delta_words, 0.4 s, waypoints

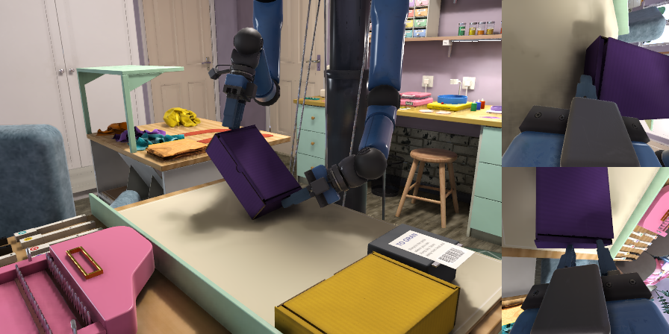R -58 198 1057, -23 93 -29, -27 -34 -90, 42. L 79 381 944, -88 46 11, -38 -82 44, 0. Base. Camera 423, -1 29 96, 100 3 0

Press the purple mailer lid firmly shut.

R left 13 down 4 near 8 tipaway 2 cw 3 tipright 6 close 1 L left 6 up 11 near 4 tipaway 3 cw 3 tipright 5 B500500500
